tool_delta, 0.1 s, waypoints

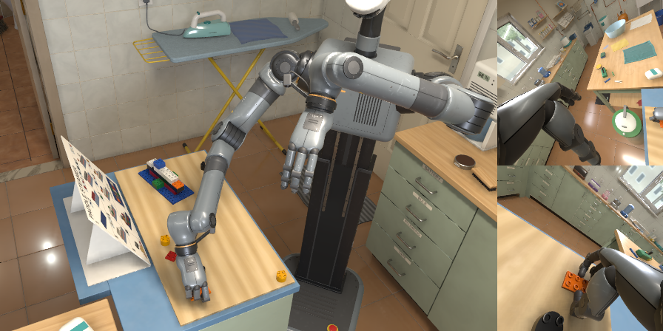R -88 1180 884, 1 100 0, 32 0 -95, 14, tips 17 24 108, 26 66 109, 6 44 71, -13 41 63. L 141 653 826, 0 100 0, 35 0 94, 96, tips 17 13 122, 29 -106 123, 6 -107 125, -18 -107 121. Camera 1191, 3 62 79, 100 -5 0

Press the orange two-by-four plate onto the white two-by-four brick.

R501474456500500499486t501508497i499491496m500500498r500500500 L501500500
